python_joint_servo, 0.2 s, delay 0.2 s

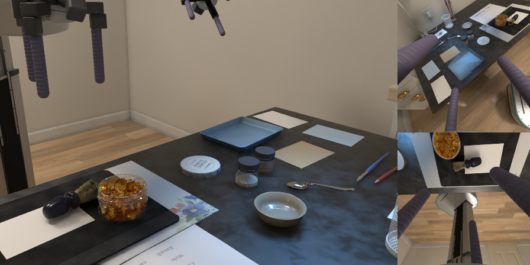R joints 138 -17 -59 140 -131 58 64, 301 -464 233, 0 0 -100, 0 -100 0, 116. L joints 135 51 28 118 30 -30 75, 568 80 308, 21 -87 -43, -97 -22 -3, 116. Torso joints 753. Camera 535 -1059 376, 0 93 -36, 100 1 2
right.servo_j([2.416, -0.297, -1.023, 2.451, -2.292, 1.005, 1.122])
right.gripper.move(0.116)
left.servo_j([2.361, 0.889, 0.491, 2.062, 0.517, -0.517, 1.304])
left.gripper.move(0.116)
torso.move(0.753)

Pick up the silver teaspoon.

right.servo_j([2.429, -0.268, -1.019, 2.451, -2.252, 0.987, 1.087])
left.servo_j([2.362, 0.890, 0.490, 2.062, 0.517, -0.517, 1.305])
